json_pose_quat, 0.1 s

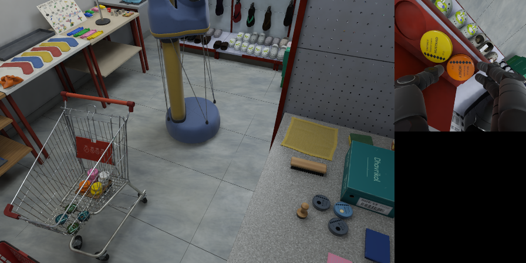R 1034 -421 1140, 8 -5 -100, -16 98 -7, 72, tips 0 -48 177, 15 47 178, -15 47 178. Base. Camera -7 -2083 1893, 2 72 -69, 100 -6 -5
{"arm": {"position": [1.034, -0.421, 1.140], "rotation": [0.038, -0.083, 0.995, -0.030], "gripper": 0.072, "thumb": [0.000, -0.048, 0.177], "index": [0.015, 0.047, 0.178], "middle": [-0.015, 0.047, 0.178]}, "base": [0.000, 0.000, 0.000]}

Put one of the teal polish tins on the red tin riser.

{"arm": {"position": [1.033, -0.420, 1.158], "gripper": 0.073, "thumb": [0.000, -0.049, 0.177]}}
